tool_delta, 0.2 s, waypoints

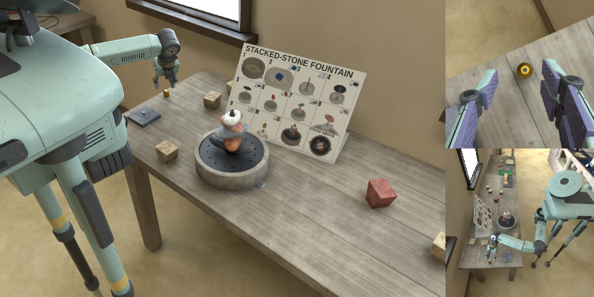R -235 711 1198, -21 88 43, 90 0 43, 50. Base. Camera 785, 0 66 75, 100 0 0

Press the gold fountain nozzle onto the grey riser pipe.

R501501508500500499500 B500500500
